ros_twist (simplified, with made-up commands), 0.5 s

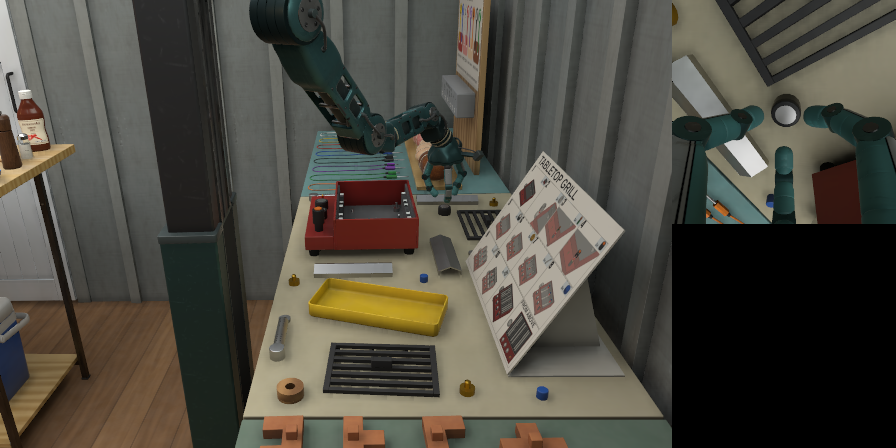R 451 428 61, 5 5 -100, -87 -48 -7, 42, tips 0 -30 153, 25 15 152, -25 15 152. Base. Camera 171 -1103 627, -2 92 -39, 100 0 -3

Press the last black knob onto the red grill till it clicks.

twist: {linear: {x: -0.002, y: 0.000, z: -0.063}, angular: {x: 0.00, y: 0.00, z: 0.00}}
gripper: {position: 0.051}
thumb: {thumb_x: 0.000, thumb_y: -0.007, thumb_z: 0.000}
index: {index_x: 0.007, index_y: 0.004, index_z: 0.000}
middle: {middle_x: -0.009, middle_y: 0.005, middle_z: 0.001}
cmd_vel: {linear: {x: 0.000, y: 0.000}, angular: {z: 0.000}}
